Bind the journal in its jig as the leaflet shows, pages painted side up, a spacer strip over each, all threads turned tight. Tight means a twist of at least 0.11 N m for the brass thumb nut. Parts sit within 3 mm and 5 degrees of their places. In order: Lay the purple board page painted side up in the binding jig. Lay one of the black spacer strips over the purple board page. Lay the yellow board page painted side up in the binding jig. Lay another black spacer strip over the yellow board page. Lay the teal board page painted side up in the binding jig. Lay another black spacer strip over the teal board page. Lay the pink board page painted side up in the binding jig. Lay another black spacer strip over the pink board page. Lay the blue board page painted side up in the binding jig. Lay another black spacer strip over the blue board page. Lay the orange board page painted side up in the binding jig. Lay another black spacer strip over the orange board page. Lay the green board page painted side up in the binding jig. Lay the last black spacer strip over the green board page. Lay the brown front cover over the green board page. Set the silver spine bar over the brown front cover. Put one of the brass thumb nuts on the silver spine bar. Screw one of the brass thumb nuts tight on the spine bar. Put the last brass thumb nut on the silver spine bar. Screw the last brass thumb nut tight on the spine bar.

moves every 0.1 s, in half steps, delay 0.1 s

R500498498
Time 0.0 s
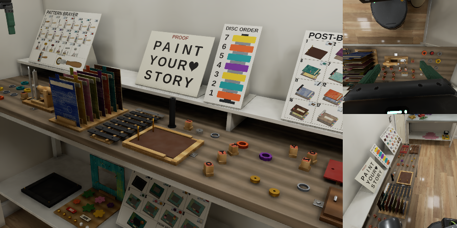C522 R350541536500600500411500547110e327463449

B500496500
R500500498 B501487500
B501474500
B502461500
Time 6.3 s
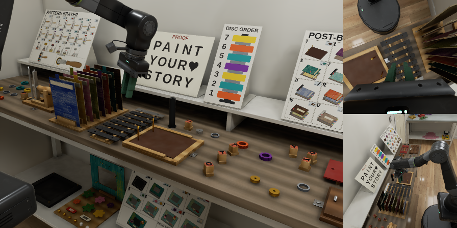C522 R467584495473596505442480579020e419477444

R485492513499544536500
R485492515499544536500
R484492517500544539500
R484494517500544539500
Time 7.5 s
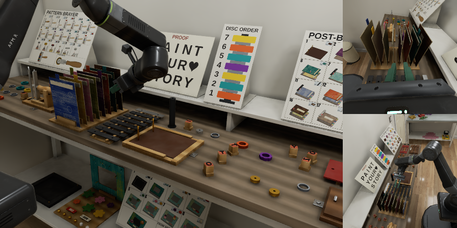C522 R454584512436551558558482579020e436485444

R476508526501532527500
R482506519500522518500
R489504512500514510500
R493500505501506504500
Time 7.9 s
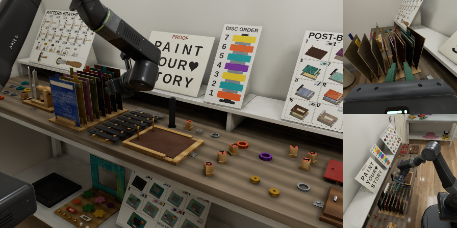C522 R450586518442540571576495565020e437486445

hold
hold
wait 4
R493502503502492502500
R484506507505484505500
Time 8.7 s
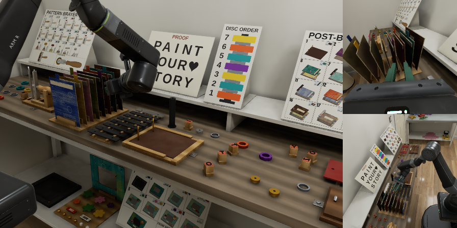C522 R449586518443539572577495563020e437487445

R474512515508470510500
R467512520512462513500
R463514523510466510500
R461512523507478507500
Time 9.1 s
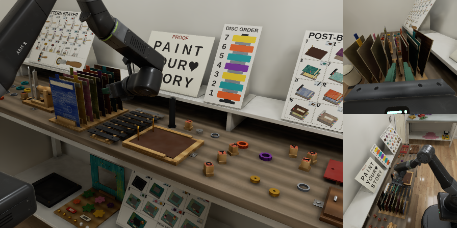C522 R445589521427530561563496578020e441495453

R468508518504490503500
R477506512
R487502505
R496500501500500500480
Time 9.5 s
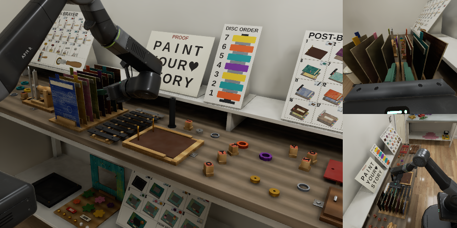C522 R438591526420526554555495584020e441499459

hold
hold
hold
hold
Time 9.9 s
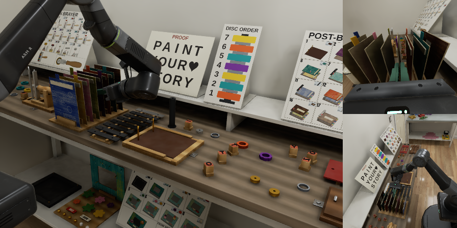C522 R438591526420526554555495584001e441499459

hold
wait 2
R508490491
R524480482
R548470467501502504500
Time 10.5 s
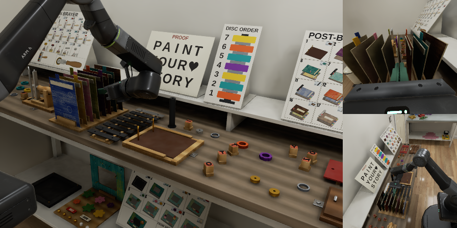C522 R439590525420526554555495584001e441499458

R569462453500504508500
R585460444498508510500
R590460439497510514500
R585466434495514524500
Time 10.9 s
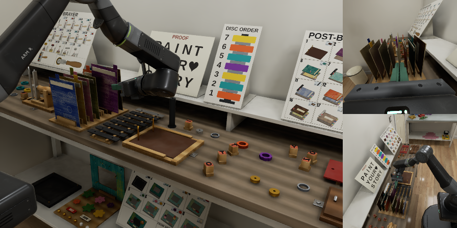C522 R456582514421522557559499581001e447498450

R576472430494520531500
R555482432492528539500
R536492436491532545500
R522498441490532549500
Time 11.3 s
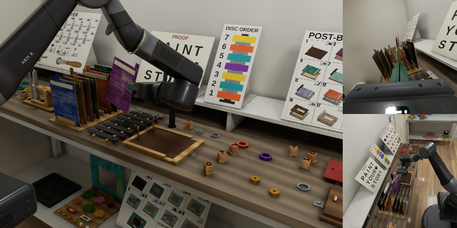C522 R471577499429506570569521569001e457500438

R519502445490532549500
R519504445490534549500
R518504442490534547500
R518504442490532547500
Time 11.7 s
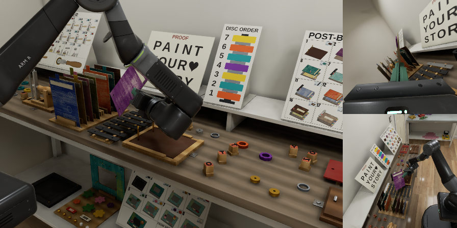C522 R476578487450489586571552548001e462501426

R520506443490532549500
R520508443490534549500
R520508441490534547500
R520510441490532547500
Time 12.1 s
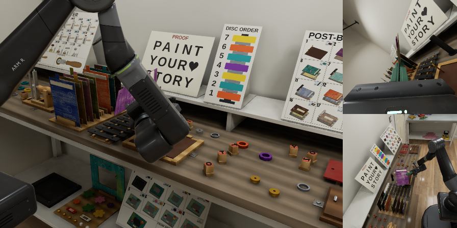C522 R481580474480482596555579526001e465500414

R520512441490532547500
R522514441490532547500
R525522446490532547500
R535540466491530545500
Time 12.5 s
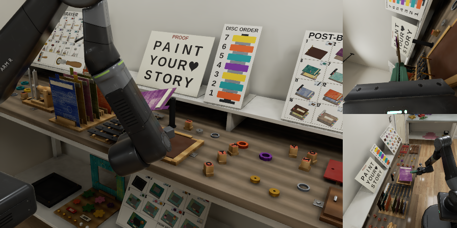C522 R486583461510488599527596509001e463498402

R541558488490526539500
R539564508492520527500
R531558517497512516500
R518542512498506508500
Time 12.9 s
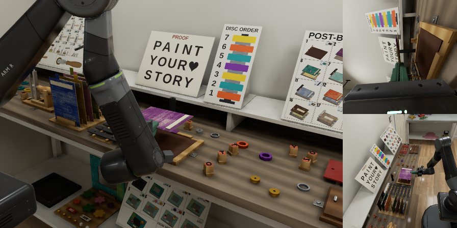C522 R495596459529498596502600501001e467501399

R503526505
R498512502
hold
hold
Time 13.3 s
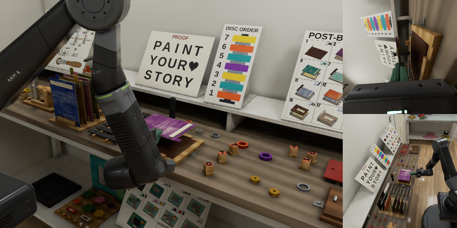C522 R497601460531500595500600500001e471507400

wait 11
R498504500
R498510500
R498510500
R498508500
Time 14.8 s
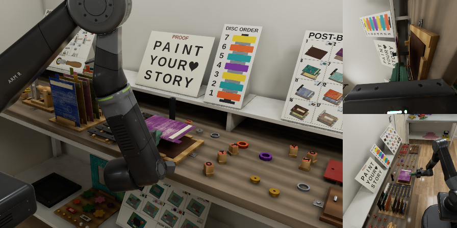C522 R497603460531500595500600500001e472508400

hold
hold
hold
R498506502496500501500
R498514502493500503500
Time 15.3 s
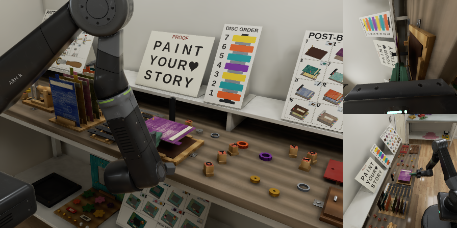C522 R497603460531500595500600500001e472509400

R498522500489500502500
R498526500487500503500
R498522500491500504500
R498512502494500501510
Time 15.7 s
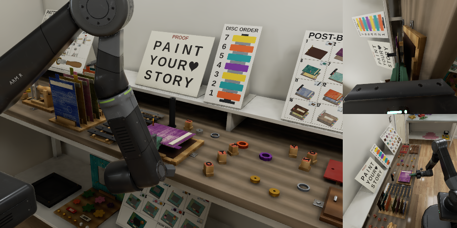C522 R497608460531508595498600493001e472509400

R498506500496500499507
hold
hold
hold
